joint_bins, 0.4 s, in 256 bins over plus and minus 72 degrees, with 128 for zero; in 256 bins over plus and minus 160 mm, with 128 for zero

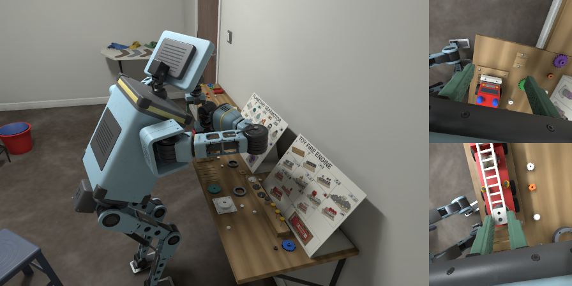R joints 127 31 -88 134 -93 73 -150, 352 -21 116, 9 33 -94, 97 -25 1, 21. L joints 123 51 -77 123 98 -102 -33, 425 218 146, 0 1 -100, 97 -26 0, 77. Torso joints 343. Base. Camera -277 -1148 871, 45 73 -51, 86 -51 4

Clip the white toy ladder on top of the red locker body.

126 128 127 128 126 127 128 29 128 128 128 128 128 128 128 179 128 128 128 128
